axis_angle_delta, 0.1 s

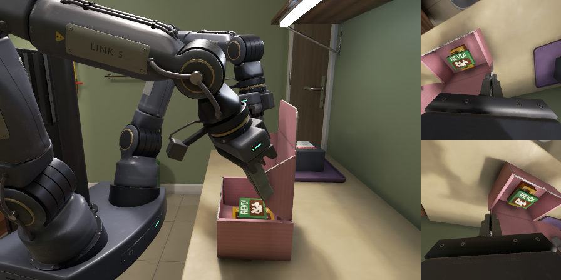R 498 -163 150, 38 31 -87, -63 78 0, 2. L 468 79 173, 20 -5 -98, 26 96 0, 2. Base. Camera 532 -602 341, -27 93 -24, 96 27 -1

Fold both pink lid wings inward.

right position: -0.6 1.1 0.0; rotation: 0.00 0.00 -1.00 10.5; gripper: 0.3
left position: -0.1 -0.9 0.0; rotation: 0.01 0.00 1.00 10.6; gripper: 0.3
base: 0.0 0.0 0.0
